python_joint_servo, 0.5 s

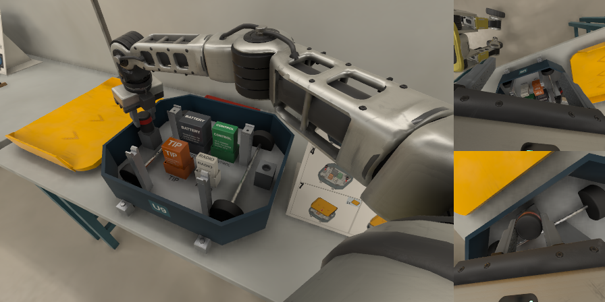R joints 89 10 -98 43 -90 69 20, 653 -101 127, 26 7 -96, 25 -97 0, 39. L joints 124 37 -85 96 -59 110 156, 380 150 405, 0 0 -100, 100 0 0, 110. Torso joints 460. Base. Head -32 45. Camera 109 -43 486, 60 -37 -71, -53 -85 0
right.servo_j([1.557, 0.170, -1.713, 0.746, -1.565, 1.205, 0.341])
right.gripper.move(0.039)
left.servo_j([2.161, 0.652, -1.491, 1.683, -1.028, 1.926, 2.723])
left.gripper.move(0.110)
torso.move(0.460)
base.move(0.000, 0.000, 0.000)
head.move(-0.557, 0.784)

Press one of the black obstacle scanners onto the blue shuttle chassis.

right.servo_j([1.524, 0.157, -1.719, 0.716, -1.574, 1.173, 0.337])
right.gripper.move(0.024)
left.servo_j([2.158, 0.647, -1.493, 1.674, -1.032, 1.926, 2.717])
head.move(-0.555, 0.784)
